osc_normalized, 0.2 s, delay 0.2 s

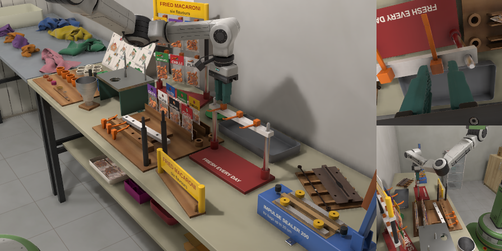R 788 -116 227, 0 0 -100, -17 98 0, 25. Base. Camera 41 -1386 882, 39 80 -46, 90 -44 -2

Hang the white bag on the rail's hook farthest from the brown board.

[-0.019, 0.202, 0.005, -0.001, -0.002, -0.211, 0.62, 0.000, 0.000, 0.000]
